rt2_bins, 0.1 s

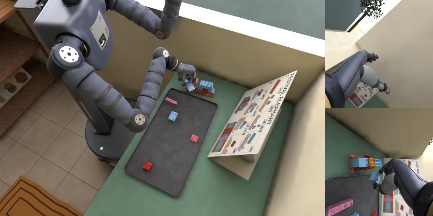R 508 -37 891, 29 -40 -87, 81 58 0, 14, tips 16 25 124, 16 65 125, 6 44 63, -10 42 57, -22 41 51. L 600 9 1360, 30 -95 -1, -95 -30 5, 96, tips 15 12 123, 21 -106 124, 4 -106 125, -13 -107 122, -28 -104 102. Camera 520 -726 1785, -12 51 -85, 99 14 -5

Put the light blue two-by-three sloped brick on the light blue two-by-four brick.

0 134 131 131 128 128 142 254 128 128 128 128 128 128 128 128 128 128 130 127 128 128 128 128 128 128 128 128 128 0 128 128 128 128 128 128 128 128 128 128 128 128 128 128 128
